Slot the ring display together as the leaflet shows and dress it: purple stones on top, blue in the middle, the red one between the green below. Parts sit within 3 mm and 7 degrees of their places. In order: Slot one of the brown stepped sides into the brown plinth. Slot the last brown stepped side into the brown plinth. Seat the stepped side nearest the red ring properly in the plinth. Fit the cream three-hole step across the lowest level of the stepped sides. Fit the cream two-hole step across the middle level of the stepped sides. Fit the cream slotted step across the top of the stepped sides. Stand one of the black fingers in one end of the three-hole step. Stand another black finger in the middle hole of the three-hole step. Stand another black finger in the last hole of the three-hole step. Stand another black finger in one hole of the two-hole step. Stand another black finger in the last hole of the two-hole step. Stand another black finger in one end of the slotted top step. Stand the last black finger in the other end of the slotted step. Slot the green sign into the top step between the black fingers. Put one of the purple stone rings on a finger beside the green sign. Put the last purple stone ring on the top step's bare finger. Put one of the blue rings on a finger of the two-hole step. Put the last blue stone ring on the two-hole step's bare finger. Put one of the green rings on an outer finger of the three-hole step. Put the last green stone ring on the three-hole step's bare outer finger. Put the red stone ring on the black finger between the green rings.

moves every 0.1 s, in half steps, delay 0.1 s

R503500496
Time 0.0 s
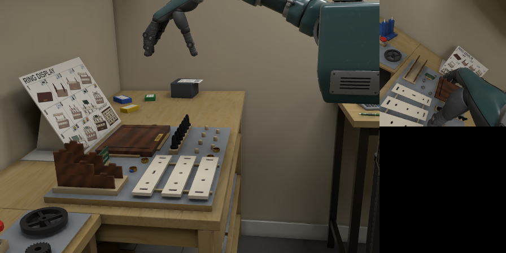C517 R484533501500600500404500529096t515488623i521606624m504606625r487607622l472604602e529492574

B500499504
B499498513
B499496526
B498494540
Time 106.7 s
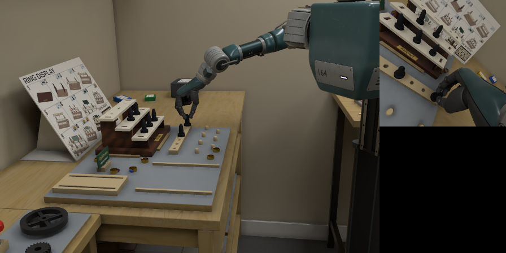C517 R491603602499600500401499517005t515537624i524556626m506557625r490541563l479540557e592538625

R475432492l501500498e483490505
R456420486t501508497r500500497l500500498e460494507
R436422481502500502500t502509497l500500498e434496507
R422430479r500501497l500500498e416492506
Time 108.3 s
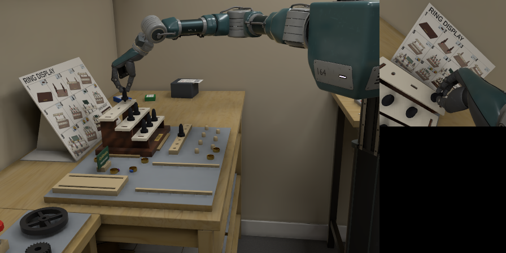C517 R438574591496600501401496516004t515537624i524555626m506556625r490543556l478542551e541526620

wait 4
R504498499
hold
hold
hold
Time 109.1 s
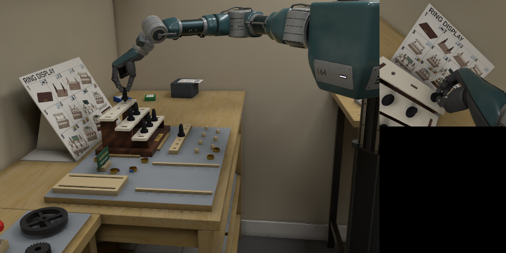C517 R439574591496600501401496516004t515537624i524555626m506556625r490543556l478542551e541527620

R502500500
R502502502498500502500
R502504502
R502506502
R502508498
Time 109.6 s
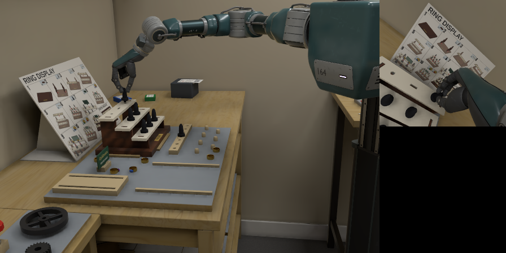C517 R438575591495600500401495516004t515537624i524555626m506556625r490543556l478542551e542527620

R502510498
R504510499
R504510499
R504508499
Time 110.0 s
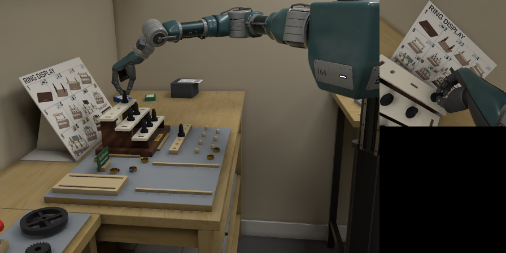C517 R438577591495600500401495516004t515537624i524555626m506556625r490543556l478542551e542527620

hold
hold
Rt500505499i499496499m500498499
R502500498t500499500i500499500m500499500
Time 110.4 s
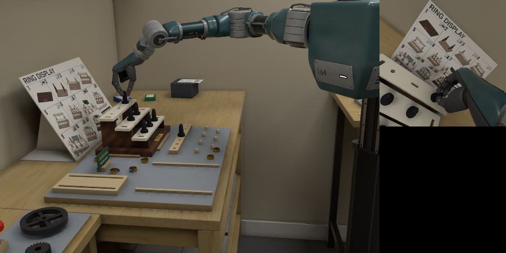C517 R438578591495600500401495516004t515537624i524555626m506556625r490543556l478542551e542527620

Ri500501500m500501500
Rt500498500i500502500m500502500
Rt500498500i500502500m500503500
Rt500497500i500503500m500503500
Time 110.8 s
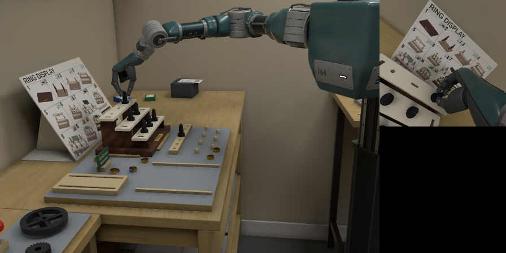C517 R438578591495600500401495516008t514535624i524557626m506558625r490543556l478542551e542527620

Rt501493500i500509499m500508500r500499504l501498502
Rl500499503
Rr500498507l500498505
Rl500499503
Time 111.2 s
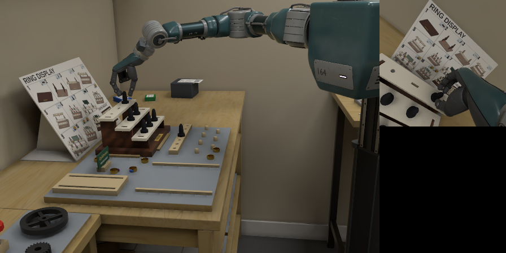C517 R438578591495600500401495516022t515528624i524565625m506566625r490542559l478541554e542527620

R504482499m501500500r499500503
R504456499r500500502l500500502
R524444492r500500502
R556454479e536510514
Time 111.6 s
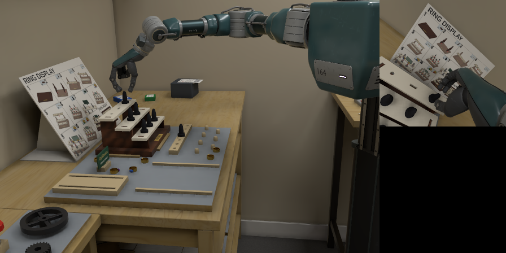C517 R439573591495600500401495516024t515527624i524567625m507566625r490541564l478540557e542527620

R588474470500500498500r500500502l501500501e554518519
R605492465l501500501e563522521
R608506464499500496500e566520519
R608520464l500499501e566520515
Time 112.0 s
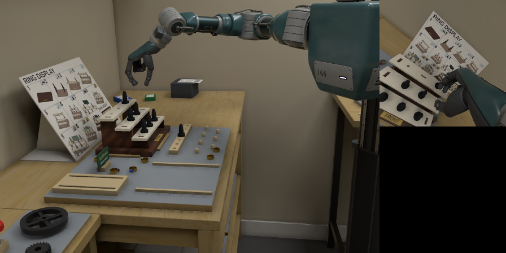C517 R456569585495600501401495516024t515527624i524567625m507566625r490541566l479540559e551530624

R604534463499500496500
R601546464
R591560469499500496500
R578576473
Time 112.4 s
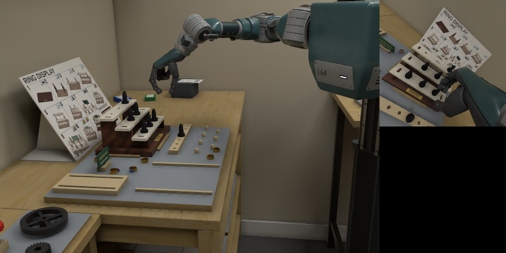C517 R476576578497600500401497517024t515527624i524567625m507566625r490541566l478539559e565533626

R556590479501500496500e530504503
R533600487501500496500e506500501
R514594492e490498500
R505578497e484496499
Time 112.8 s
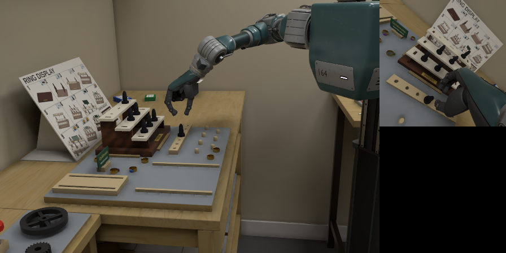C517 R486595575499600500401499517024t515527624i524567625m507566625r490541566l478539559e571533627

R503550496e490500500
R502524498
hold
hold
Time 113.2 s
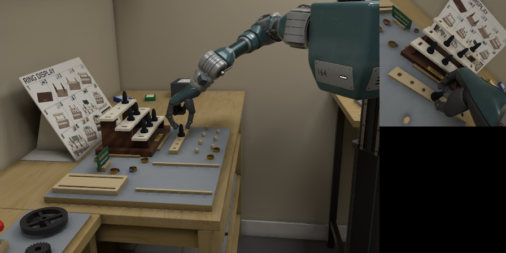C517 R486604574500600500401500517024t515527624i524567625m507566625r490541566l478539559e568533627

hold
hold
hold
R500498498
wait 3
Rt500505500i500496500m500495500
R500500498
Rt500505500i500496500m500495500
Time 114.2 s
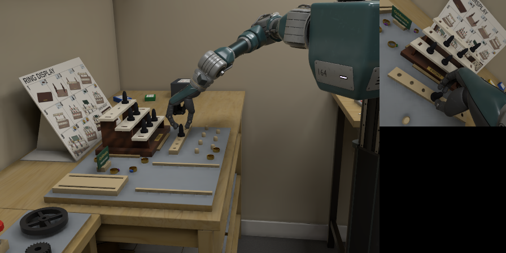C517 R486604574500600500401500517019t515530624i524565625m507564625r490541566l478539559e568533627

Rt500505500i500496500m500495500
Rt500504500i500496500m500495500
Rt500504500i500496500m500495500
Rt500505500i500496500m500495500
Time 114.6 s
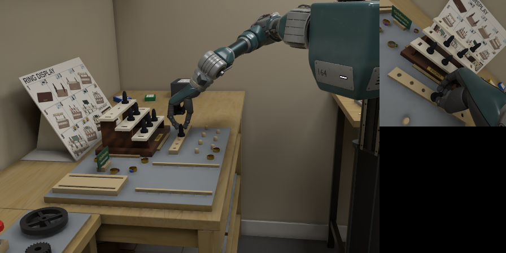C517 R486604574500600500401500517009t515535625i524560625m507558625r490541566l478539559e568533627

Rt499500500i500496500m499500500
Ri500495500
Rt500505499i499499500m500497499
Rt501511497i499499499m500494498r500500498l501500499
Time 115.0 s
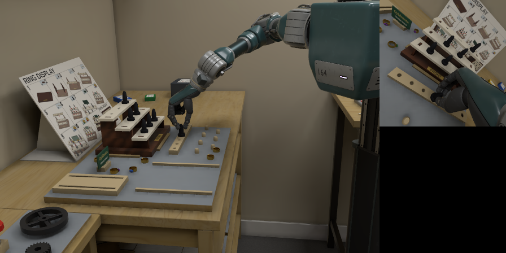C517 R486604574500600500401500517007t515534625i524556626m506557626r490541566l478539559e568533627

Rr500500497l501500497
R498482498t501510497i499497499r500500497
R492452497i499496498r500500497l501500497
R479424490500500502500i499495498r500500497
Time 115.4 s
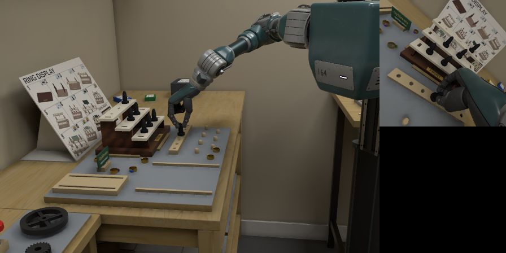C517 R485601574500600500401500517005t516537625i524558626m506556626r490540563l479539557e568533627

R462408483r500500497l501501498
R443410478i499496499r500500497l500500498e450500494
R427420473502500500500
R414432471502500502500r500501497l500501498
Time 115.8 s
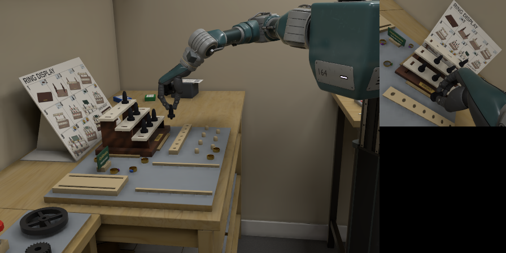C517 R477584572499600500401499517004t516537625i524557625m506556626r490540560l479539554e563532626

R408442466
R404452466
R400462465502500502500r499501499l500501499
R399474465
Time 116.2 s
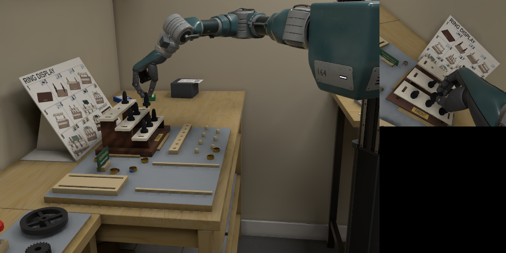C517 R457573566498600500401498517005t516537625i524557625m506556626r490541558l479540552e544528621

R399484465501500504500t500510497i499495498m500494497r500501499
R410500468t500511496m500493497r500501499l500501499
R431518476t501512496i499494498
R460524487
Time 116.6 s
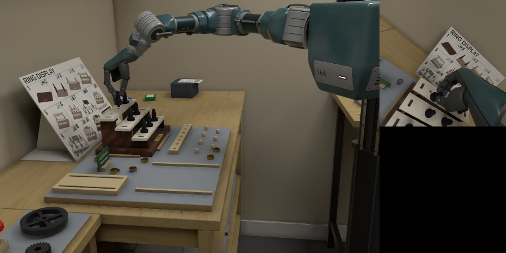C517 R437571559497600501401497517004t516537625i524557625m507556626r490542557l478542551e527523611

R485516495r500501499
Rt500510497i499495499e498496498
Rt500508497i499496498m499494497
hold
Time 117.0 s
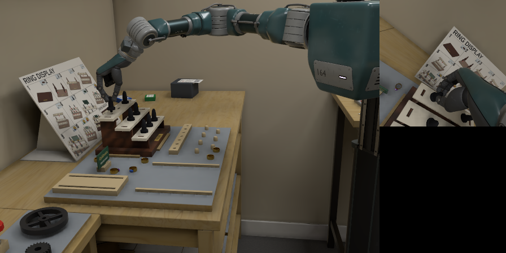C517 R433574558497600501401497517004t516537625i524557626m507556626r490543556l478542551e522523608

hold
Rm500495498
hold
R506498499
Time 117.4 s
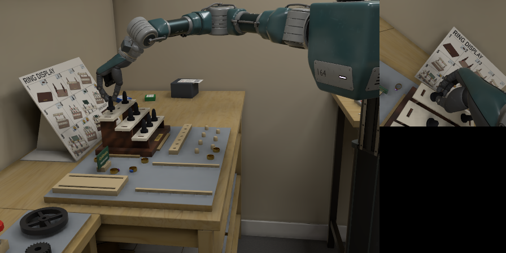C517 R433574558497600501401496517004t516537624i524557625m506555625r490543556l478542551e522522608

hold
hold
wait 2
R502500502504500501500
R500502502506500499500t500509498i499497500l500500501
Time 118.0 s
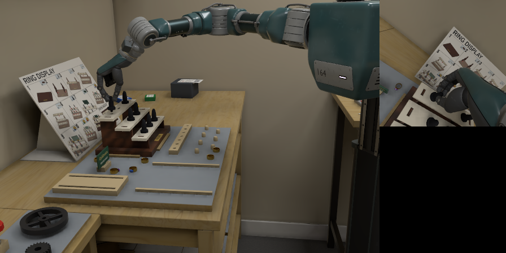C517 R433574558497600501401496517004t516537624i524557625m506555626r490543556l478542551e523523608

R500506502
R502508498502500500500
R504510499
R504510499
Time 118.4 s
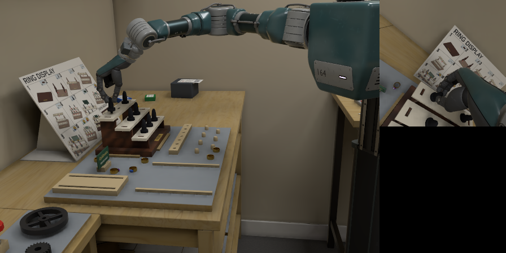C517 R433575559497600504401496517005t516537625i524557626m507556626r490543556l478542551e522523608

R504510501
R502510498
hold
hold
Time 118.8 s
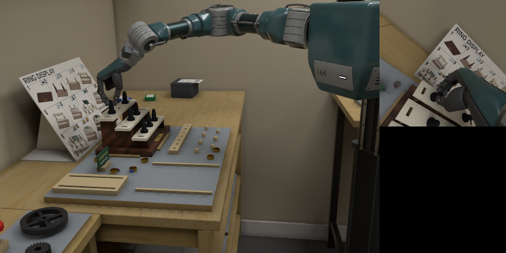C517 R433578559497600504401496517005t516537625i524557626m507556626r490543556l478542551e522523608

Ri499496498m499493497
hold
hold
Rt500505499i500498500m500497499
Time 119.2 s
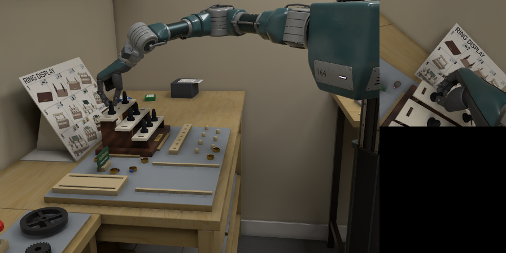C517 R433578559497600504401496517004t516537625i524557625m506555626r490543556l478542551e522523608

R504498499t500501500i500500501m501500500
Rt500499500i500501500m500501500
Rt500498500i500502500m500502500
Rt500498500i500502500m500502500
